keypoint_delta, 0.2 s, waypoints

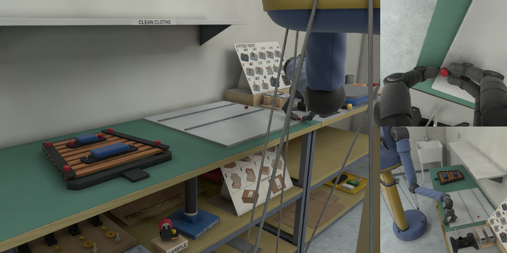R 498 426 1555, 0 100 0, -89 0 45, 18, tips 0 -22 159, 15 19 159, -15 19 159. Base. Camera 1199, 0 28 96, 100 0 0

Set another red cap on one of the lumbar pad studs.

R499501500495500503510501495t500504500i500495501m500494501 B500500500
